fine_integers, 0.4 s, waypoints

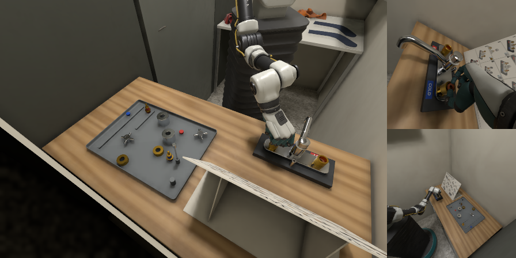R 613 -157 65, 0 0 -100, 88 48 0, 8, tips 17 30 107, 18 61 108, 7 45 64, -10 42 57, -22 42 52. Base. Camera 958 -465 589, -65 3 -76, 10 99 -4
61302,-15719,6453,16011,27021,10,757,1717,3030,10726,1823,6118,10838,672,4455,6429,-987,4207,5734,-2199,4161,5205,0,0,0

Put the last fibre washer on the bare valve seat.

61295,-15751,6314,16018,27027,-21,1539,1730,2412,10818,1808,6735,10809,674,4456,6420,-999,4137,5782,-2171,4163,5199,1,-2,6
